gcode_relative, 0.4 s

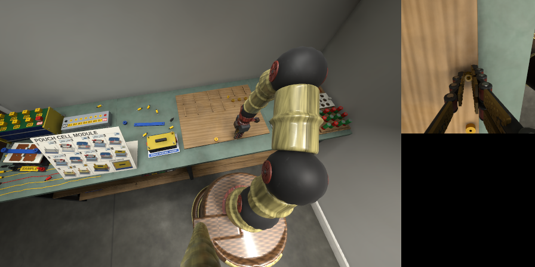R 463 -97 35, 0 0 -100, -99 -11 0, 12. Camera 40 184 943, 45 -4 -89, -9 -100 0

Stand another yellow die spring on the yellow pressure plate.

G91 G1 X0.1 Y3.1 Z28.3 A0.0 B0.0 C0.0 S7.7
